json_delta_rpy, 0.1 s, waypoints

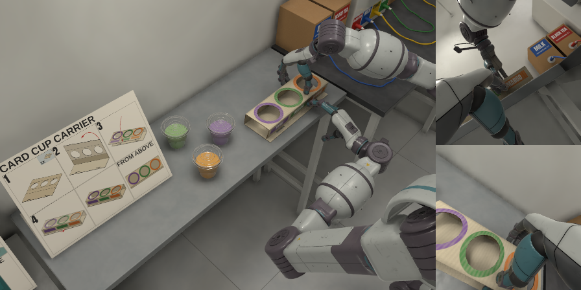R 798 -109 918, -14 -2 -99, 98 17 -14, 75, tips 22 9 153, 30 104 155, 6 105 155. L 675 -133 823, 82 12 -57, -56 -6 -82, 119, tips 21 14 152, 30 -130 154, 6 -133 152. Base. Camera -16 806 1982, 53 -38 -76, -58 -82 0

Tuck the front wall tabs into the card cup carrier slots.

{"right": {"position": {"x": -2.4, "y": 0.3, "z": -6.4}, "rotation": {"roll": -0.1, "pitch": -1.9, "yaw": 0.2}, "grip": 0.50, "thumb": {"thumb_x": -0.6, "thumb_y": 0.6, "thumb_z": 0.1}, "index": {"index_x": 0.0, "index_y": -3.7, "index_z": 0.0}, "middle": {"middle_x": 0.0, "middle_y": -3.0, "middle_z": 0.0}}, "left": {"position": {"x": 1.2, "y": 0.9, "z": 2.0}, "rotation": {"roll": 0.0, "pitch": 0.1, "yaw": -0.3}, "thumb": {"thumb_x": 0.1, "thumb_y": -0.3, "thumb_z": 0.1}, "index": {"index_x": -0.1, "index_y": -0.6, "index_z": -0.1}, "middle": {"middle_x": -8.4, "middle_y": -2.6, "middle_z": 1.1}}}
